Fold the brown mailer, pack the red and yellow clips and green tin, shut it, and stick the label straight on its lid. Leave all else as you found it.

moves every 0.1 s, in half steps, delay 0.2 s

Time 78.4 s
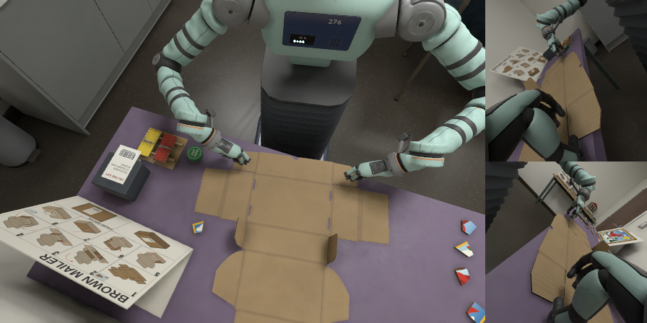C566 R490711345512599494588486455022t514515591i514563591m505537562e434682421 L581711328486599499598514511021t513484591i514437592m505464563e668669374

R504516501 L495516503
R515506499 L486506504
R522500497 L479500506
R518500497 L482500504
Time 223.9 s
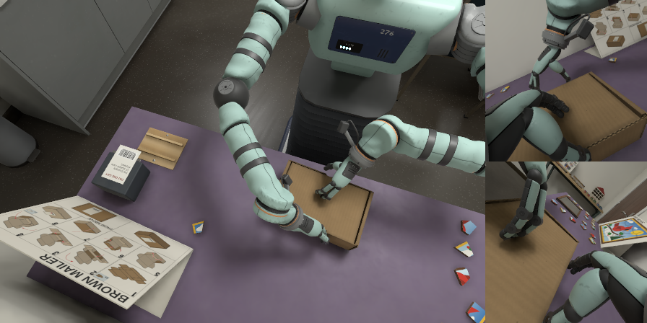C566 R538698288502600505589500454081t513494603i517589604m503590605e491649363 L552692320462590519536496593062t513498605i518424606m503424605e648643313

hold
Lm498495501
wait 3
Lm498494501
hold
hold
Lm499494501
hold
R500496500t500510503i500493502m500496500 L500500500t500496500i500503500m500502501
R497490495t499514502i500488502m500491500 L500488500t500491500i500509500m500509501
R492476493t499515501i500486501m500489500 L508472496t500488500i500511500m500512500
R483446501t499508499i500489500m500489500 L536452480t500489500i500511500m500512500e541452503
R472426514498502499500t500505499i500492499m500488500 L564444466497506497500t500489500i500512500m500512500e571444513
R455436527493510496500t500508500i500490500m500488500 L580460461486522491500t500490500i500513500m500513500e593454525
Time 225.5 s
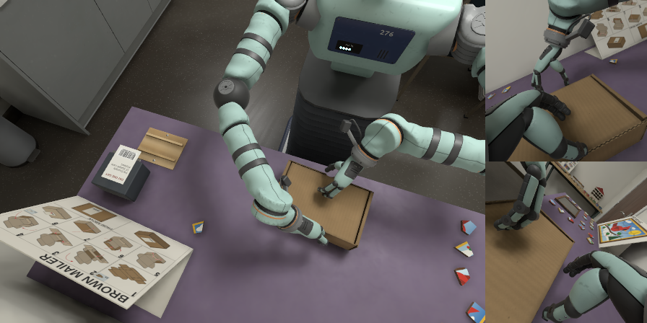C566 R536692287502600505589500453056t513509605i517575606m503579605e490646362 L556687318462590519535495593041t513488605i518434606m503434606e653637313

R436460540490518492500t500511500i500489500m500488500 L589482460477536486500t500490500i500512500m500512500
R421480547489524490500t500511500i500488500m500488500 L591494461476542484500t500490500i500507500m500507500
R413494551487528487500t500502500i500495500m500494500 L592496459476544484500t500499499i500503499m500502499
R411498553487530487500t501508498i500493499m500496499e426508596 L592498459474542483500t501493498i499507498m500504498
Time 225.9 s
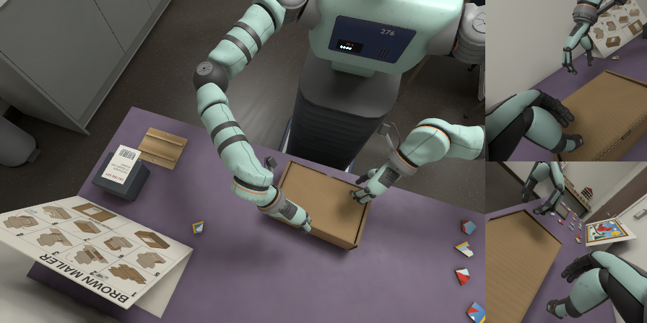C566 R523683294507600497582493443033t513518605i517563606m503565606e474643375 L575682309474596514557503582016t513477605i518448606m503447606e674628321

R410498554487528487500t500502500i500496500m500497500e436504597 L594498459474542483500t500497500i500501500m500501500
R412498555485528487500t500503499i500497499m500498499e446504598 L595498460474544483500t500494499i500504499m500503499
R413498553485528487500t500509498i500493498m500495499 L581498466478538484500t501489497i500506498m500504499
R413498553487528487500t499500500i501500500m500497500 L544496481486520491500t500501500i500498500m500499500
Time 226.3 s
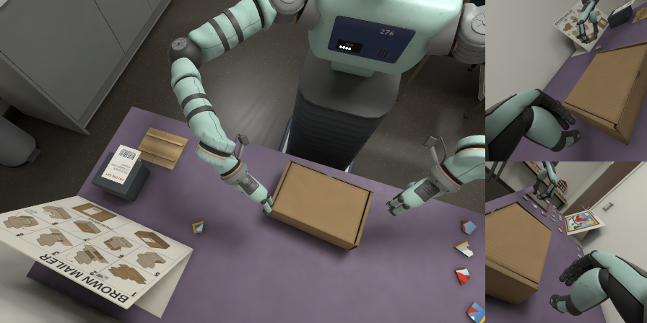C566 R506682304513598485568480429024t513522604i517557605m503560605e462643392 L594682300487599502578509562009t513472604i518451605m503450605e686622330

R411500553487530487500t500503499i500498500m500499500 L512498496495506496500t499503501i500496501m500498501
R411500553485528489500t500495501i500503501m500501501 L500498500
R413500553485528489500t500497501m500500501
R415498554484530491500m500499500
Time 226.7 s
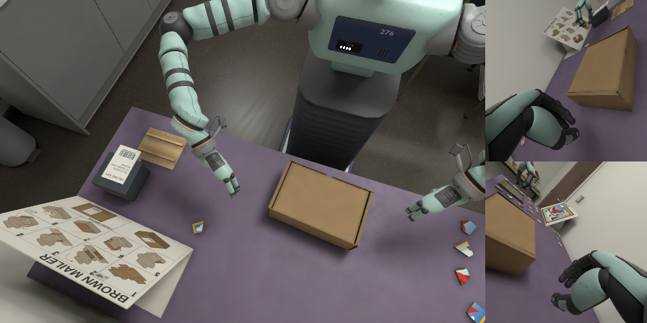C566 R486682315518594471548466419018t513525603i518555605m503557605e453643414 L602682296492600495586509550008t513471604i518451605m503450605e692619336

R417498554484528492500m500499500
R415500552482528496500
R415500552481530500500
R415500552481530500500
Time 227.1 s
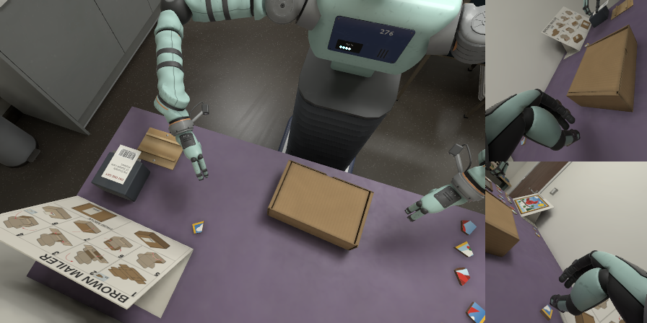C566 R465682328514587453525451416022t513522605i517557605m503557605e452641439 L602682296492600495586509550010t512472604i518449605m503449605e692619335

R415500552481530500500
R413500553480530502500e522542560
R415500554480530502500e527550553
R415500554481532500500e530562544
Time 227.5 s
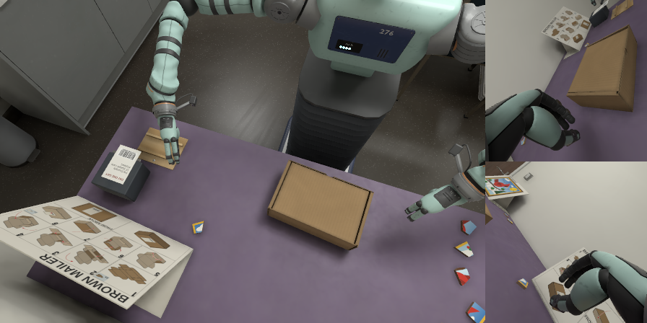C566 R448681337503581441508441420022t512522605i517557605m503557605e455646450 L602682296492600495586509550010t512472604i518449605m503449605e692619335

R415502554481532500500
R413502553480532502500
R415502552480532502500
R417502553481530500500
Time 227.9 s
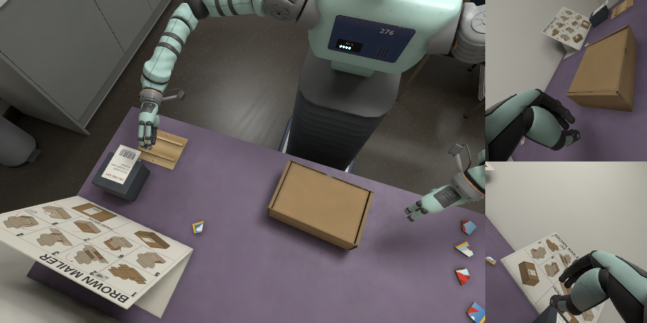C566 R425681350486570430489428431022t512522605i517557605m503557605e464662462 L602682296492600495586509550010t512472604i518449605m503449605e692619335

R428502546483526501500
R460502527491516501500
hold
hold
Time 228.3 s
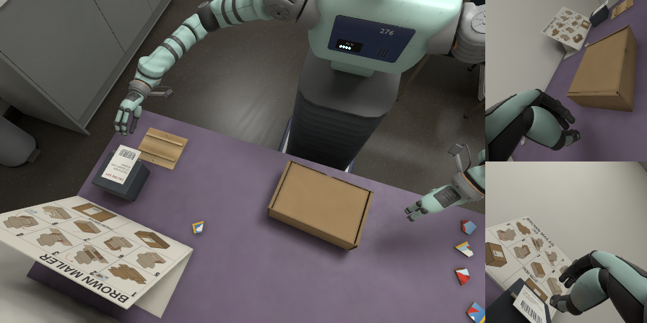C566 R411681358473562426479422442022t512522605i517557605m503557605e469673463 L602682296492600495586509550010t512472604i518449605m503449605e691619335

hold
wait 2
L503498503
R502496501
L504498501
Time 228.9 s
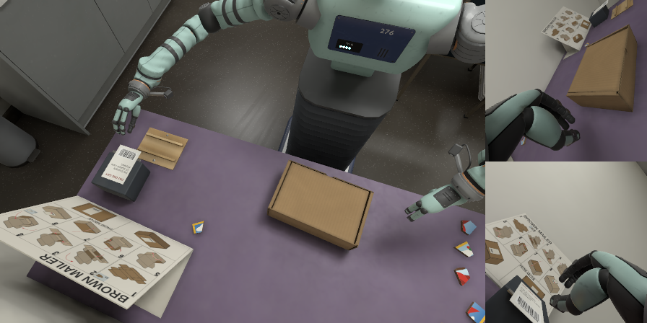C566 R410681358472562426478421442022t512522605i517557605m503557605e470674462 L602682296492600495586509550010t512472604i518449605m503449605e692619335

hold
hold
R504526506485500506500e541572472
R507556511473500510500
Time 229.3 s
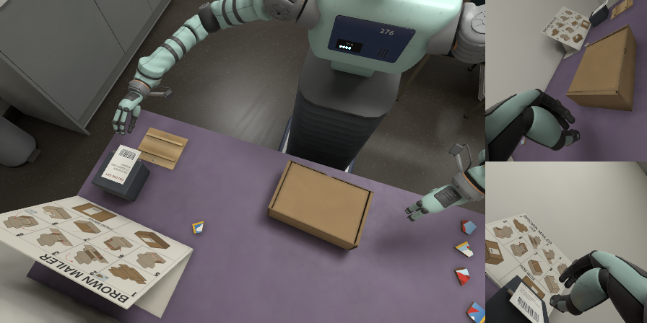C566 R410681358472562426478421442022t512522605i517557605m503557605e470674462 L603682296492600495586509550010t512472604i518449605m503449605e692619336

R506560502473502510500
R501552490479502508500
R497536478488500504500
R491520470
